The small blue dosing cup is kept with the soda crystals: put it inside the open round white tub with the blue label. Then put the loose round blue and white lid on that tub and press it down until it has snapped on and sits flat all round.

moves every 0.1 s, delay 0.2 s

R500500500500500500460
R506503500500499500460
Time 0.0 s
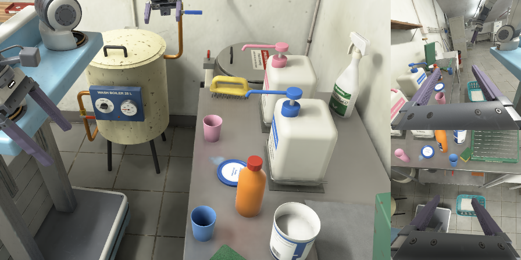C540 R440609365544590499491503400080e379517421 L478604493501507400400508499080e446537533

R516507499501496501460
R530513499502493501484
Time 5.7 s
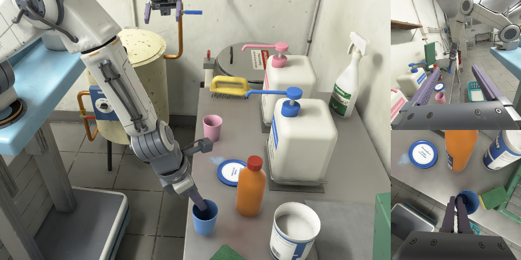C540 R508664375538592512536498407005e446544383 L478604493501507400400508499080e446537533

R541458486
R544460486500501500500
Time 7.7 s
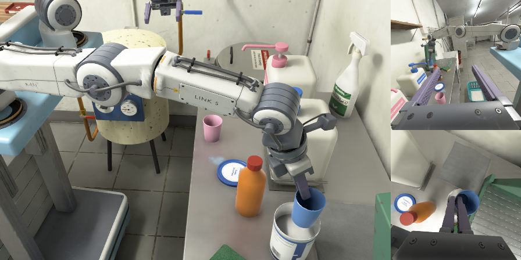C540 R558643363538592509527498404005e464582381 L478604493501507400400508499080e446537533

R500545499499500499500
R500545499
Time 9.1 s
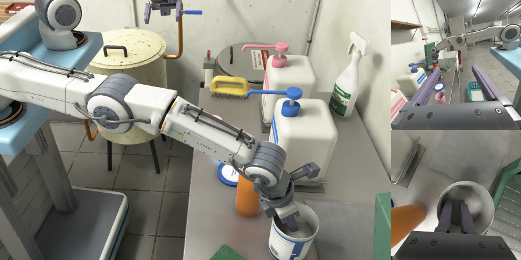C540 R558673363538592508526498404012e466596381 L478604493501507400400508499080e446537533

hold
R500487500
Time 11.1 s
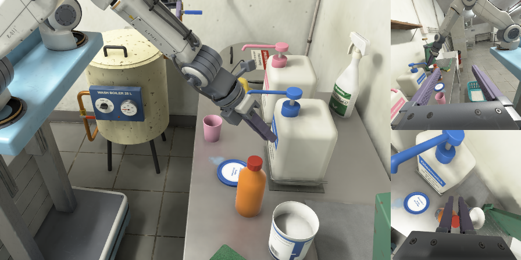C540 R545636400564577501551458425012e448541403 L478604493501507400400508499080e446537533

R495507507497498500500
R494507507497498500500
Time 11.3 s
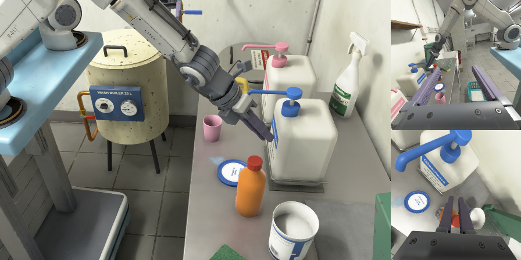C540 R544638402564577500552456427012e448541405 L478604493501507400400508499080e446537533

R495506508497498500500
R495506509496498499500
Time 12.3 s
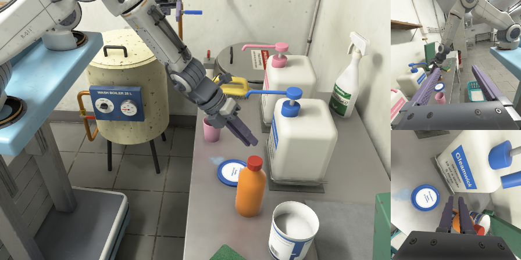C540 R538657414563576488563440450012e455551417 L478604493501507400400508499080e446537533

R494541502485496506500
R497535502490497504500
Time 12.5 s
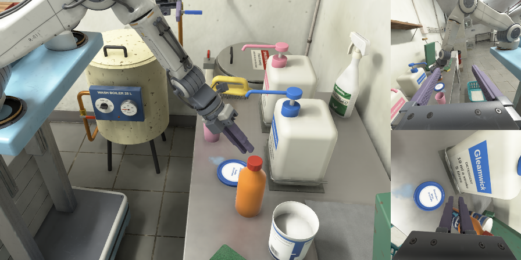C540 R536667416560577479567437460012e458557421 L478604493501507400400508499080e446537533

R499528501495498502500
R500517501
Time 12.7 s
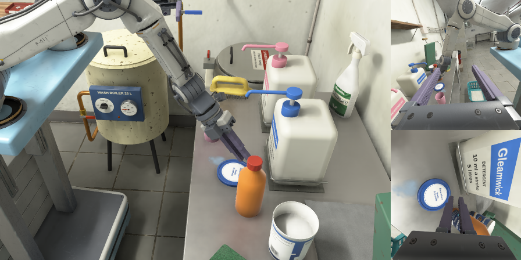C540 R536672416559577476569436466012e460562424 L478604494501507400400508499080e446537533

hold
hold
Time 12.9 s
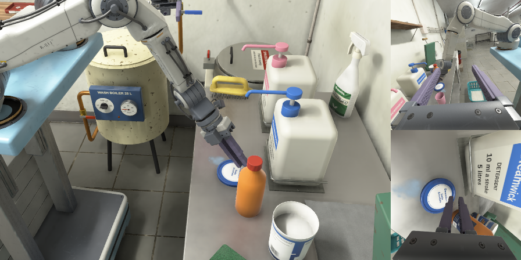C540 R536677416558577474570436468012e462566424 L478604493501507400400508499080e446537533

hold
R500500499500500500514
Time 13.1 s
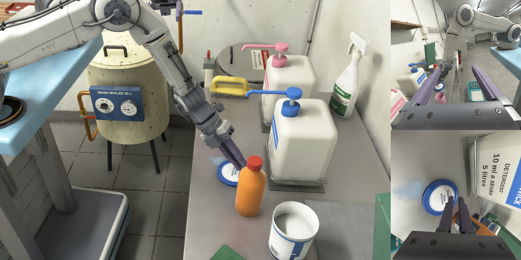C540 R536678416558577474570436468012e462566424 L478604493501507400400508499080e446537533

R500502500
R500505500
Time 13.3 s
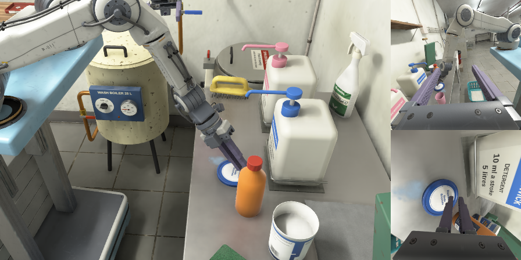C540 R536678416558577474570436468017e462566424 L478604494501507400400508499080e446537533

R500506500
R500507500
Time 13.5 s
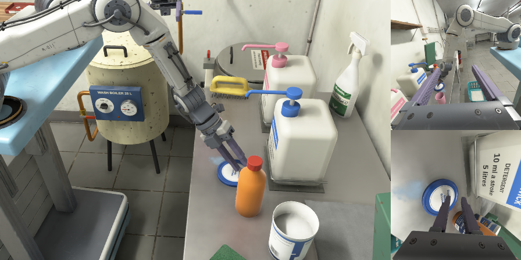C540 R536679416558577474570436468026e462567424 L478604493501507400400508499080e446537533

R500507500
R500500500
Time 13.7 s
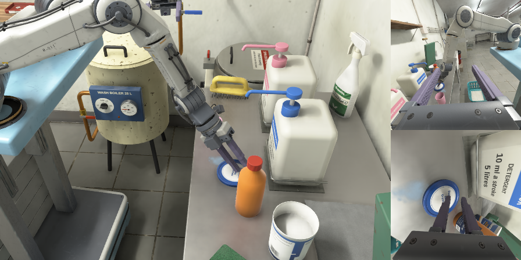C540 R536680416558577474570436468026e462567424 L478604493501507400400508499080e446537533

hold
hold
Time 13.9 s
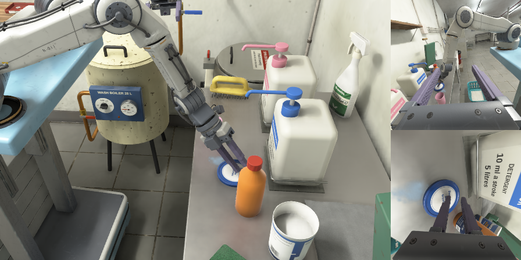C540 R536680416558577474570436469026e462567425 L478604493501507400400508499080e446537533

hold
hold
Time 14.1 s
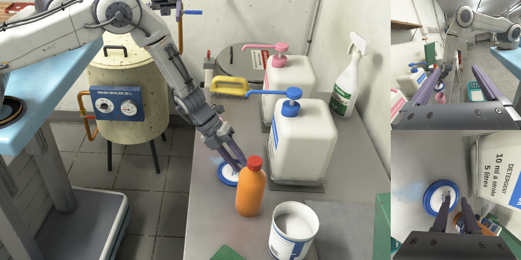C540 R536680416558577474570436468026e462567425 L478604493501507400400508499080e446537533

hold
R499501500
R498502500
R491502500
R482502501
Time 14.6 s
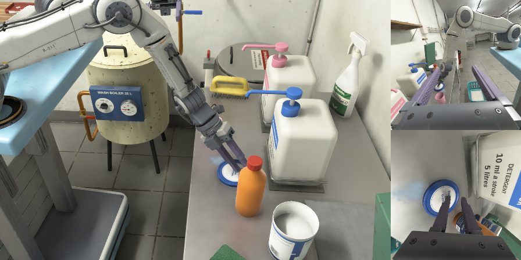C540 R536680416558577474570436468026e462567425 L478604493501507400400508499080e446537533

R474502502
R470502502
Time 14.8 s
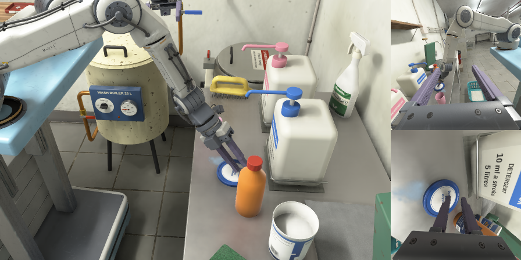C540 R534680416559577474570436468026e462566425 L478604493501507400400508499080e446537533

R468502502
R467502502
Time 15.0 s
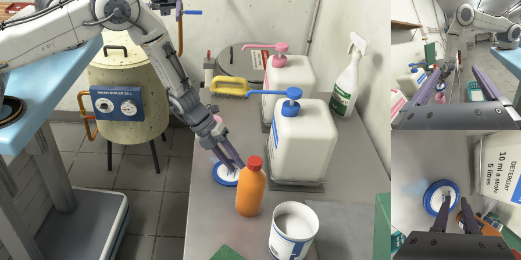C540 R530680416559577474570436468026e461564426 L478604493501507400400508499080e446537533

R466502502
R467502502
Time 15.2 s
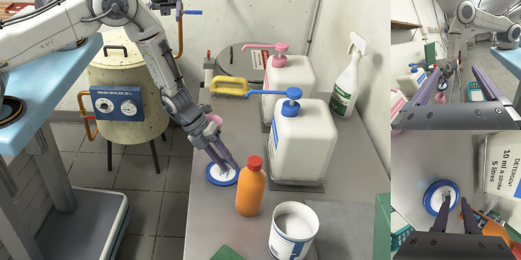C540 R524680417559577474570436469026e460562427 L478604493501507400400508499080e446537533

R469502502
R474502502
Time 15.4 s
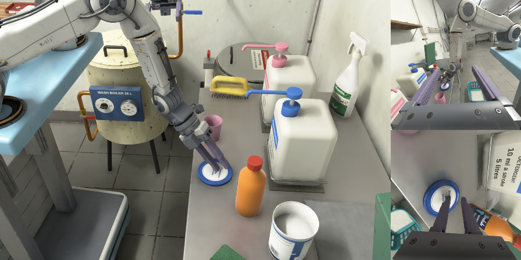C540 R519680417559577474570436468026e459561428 L478604493501507400400508499080e446537533

R482502501
hold
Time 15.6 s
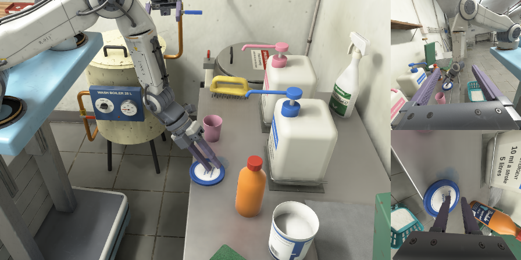C540 R513680417559577474570436469026e458560429 L478604494501507400400508499080e446537533

hold
hold
